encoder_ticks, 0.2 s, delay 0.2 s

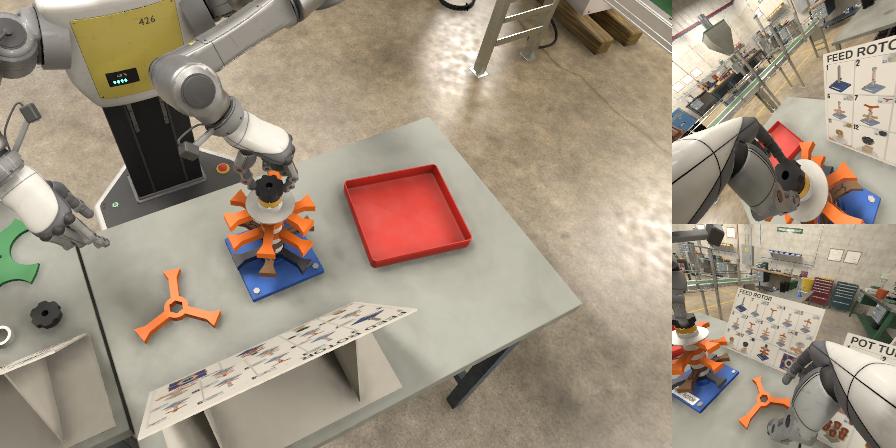R joints 61 69 -26 107 -95 78 -128, 581 -189 226, -4 42 -91, 100 9 0, 34, tips 13 16 134, 17 85 135, 7 47 80, -11 44 71. L joints 118 43 -90 100 96 -108 137, 641 103 252, 0 0 -100, -45 -89 0, 27, tips 14 -20 134, 16 -78 135, 7 -48 67, -11 -46 60. Torso joints 553. Base. Camera 1185 -100 997, -47 30 -83, 46 89 6
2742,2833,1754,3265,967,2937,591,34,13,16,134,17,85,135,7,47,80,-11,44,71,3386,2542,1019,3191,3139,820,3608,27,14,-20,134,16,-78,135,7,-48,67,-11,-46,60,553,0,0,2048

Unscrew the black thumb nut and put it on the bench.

2741,2833,1755,3265,967,2937,591,34,13,16,134,16,85,136,7,47,81,-10,43,72,3386,2541,1020,3190,3140,820,3607,30,13,-17,134,15,-81,135,7,-48,67,-11,-46,60,553,0,0,2048
